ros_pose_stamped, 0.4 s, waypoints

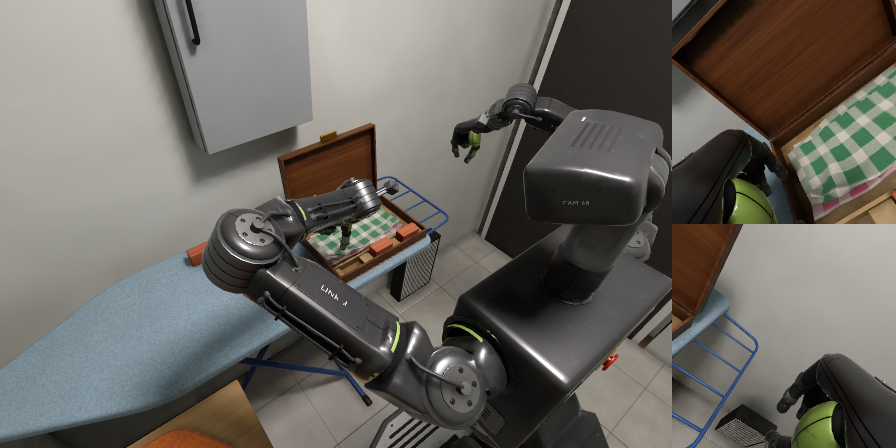R 488 -359 1046, 0 0 -100, 100 1 0, 10, tips 15 29 124, 16 64 125, 7 44 74, -10 40 66, -21 39 59. L 474 92 983, 1 1 -100, -100 -2 -1, 29, tips 15 -16 124, 15 -77 125, 6 -44 74, -10 -41 64, -22 -39 59. Base. Camera -69 456 1626, 61 -41 -67, -57 -82 -1
right_pose: {position: {x: 0.4875, y: -0.3594, z: 1.0460}, orientation: {x: -0.702, y: -0.712, z: 0.000, w: 0.003}}
right_gripper: {position: 0.0098}
right_thumb: {thumb_x: 0.0149, thumb_y: 0.0291, thumb_z: 0.1244}
right_index: {index_x: 0.0156, index_y: 0.0640, index_z: 0.1250}
right_middle: {middle_x: 0.0066, middle_y: 0.0438, middle_z: 0.0740}
right_ring: {ring_x: -0.0099, ring_y: 0.0402, ring_z: 0.0664}
right_little: {little_x: -0.0214, little_y: 0.0387, little_z: 0.0594}
left_pose: {position: {x: 0.4741, y: 0.0916, z: 0.9830}, orientation: {x: -0.716, y: 0.698, z: 0.002, w: 0.006}}
left_gripper: {position: 0.0291}
left_thumb: {thumb_x: 0.0151, thumb_y: -0.0161, thumb_z: 0.1243}
left_index: {index_x: 0.0155, index_y: -0.0766, index_z: 0.1253}
left_middle: {middle_x: 0.0065, middle_y: -0.0437, middle_z: 0.0739}
left_ring: {ring_x: -0.0096, ring_y: -0.0406, ring_z: 0.0644}
left_little: {little_x: -0.0216, little_y: -0.0393, little_z: 0.0594}
base: {forward: 0.0000, left: 0.0000, turn_left: 0.000}

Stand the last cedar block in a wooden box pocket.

right_pose: {position: {x: 0.4874, y: -0.3596, z: 1.0462}, orientation: {x: -0.702, y: -0.712, z: 0.000, w: 0.003}}
right_gripper: {position: 0.0102}
right_thumb: {thumb_x: 0.0150, thumb_y: 0.0288, thumb_z: 0.1248}
right_index: {index_x: 0.0155, index_y: 0.0642, index_z: 0.1250}
right_ring: {ring_x: -0.0099, ring_y: 0.0402, ring_z: 0.0665}
right_little: {little_x: -0.0209, little_y: 0.0389, little_z: 0.0591}
left_pose: {position: {x: 0.5246, y: 0.2289, z: 0.9824}, orientation: {x: -0.717, y: 0.697, z: 0.002, w: 0.006}}
left_gripper: {position: 0.0292}
left_thumb: {thumb_x: 0.0151, thumb_y: -0.0157, thumb_z: 0.1246}
left_index: {index_x: 0.0156, index_y: -0.0761, index_z: 0.1252}
left_middle: {middle_x: 0.0065, middle_y: -0.0437, middle_z: 0.0740}
left_ring: {ring_x: -0.0096, ring_y: -0.0406, ring_z: 0.0652}
left_little: {little_x: -0.0214, little_y: -0.0394, little_z: 0.0594}
base: {forward: 0.0001, left: 0.0002, turn_left: 0.000}
